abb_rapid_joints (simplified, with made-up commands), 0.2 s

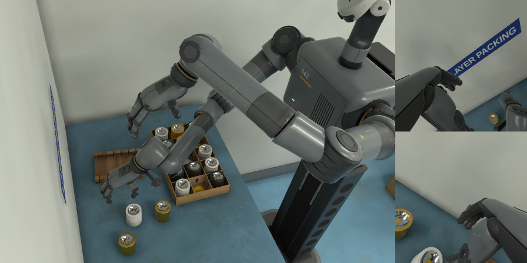R joints 40 14 -39 66 5 -66 56, 705 -94 138, 1 -1 -100, 98 -19 1, 62, tips 17 7 124, 27 86 125, 6 86 125, -13 40 66. L joints 101 42 -64 74 -107 87 -127, 620 -19 534, 0 0 -100, -100 0 0, 96, tips 17 13 122, 29 -106 123, 6 -107 125, -18 -107 121. Torso joints 786. Base. Camera 841 611 1186, -34 -61 -71, -91 39 9
T_ROB_R: MoveAbsJ [40.2,13.7,-39.0,66.0,4.9,-66.1,55.9], v10, fine, tool0;
T_ROB_R: g_MoveTo 62.0;
T_ROB_R: Set_thumb [16.6,7.4,123.7];
T_ROB_R: Set_index [27.1,85.6,125.1];
T_ROB_R: Set_middle [5.6,86.1,124.9];
T_ROB_R: Set_ring [-13.1,40.0,66.2];
T_ROB_L: MoveAbsJ [101.2,42.0,-63.6,74.2,-107.4,86.8,-127.0], v10, fine, tool0;
T_ROB_L: g_MoveTo 96.0;
T_ROB_L: Set_thumb [16.9,12.7,122.0];
T_ROB_L: Set_index [29.1,-106.0,123.5];
T_ROB_L: Set_middle [5.6,-106.9,124.6];
T_ROB_L: Set_ring [-18.0,-107.0,121.0];
Set_torso [785.6];
Set_base [0.0,0.0,0.0];

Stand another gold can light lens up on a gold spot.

T_ROB_R: MoveAbsJ [40.4,13.4,-39.1,65.7,4.7,-66.2,56.1], v150, fine, tool0;
T_ROB_R: g_MoveTo 62.4;
T_ROB_R: Set_thumb [16.7,7.5,123.7];
T_ROB_R: Set_index [27.5,85.8,125.1];
T_ROB_R: Set_ring [-13.3,40.2,65.6];
T_ROB_L: MoveAbsJ [100.9,42.6,-63.5,74.7,-107.3,86.7,-127.1], v100, fine, tool0;
Set_base [0.0,0.0,1.8];
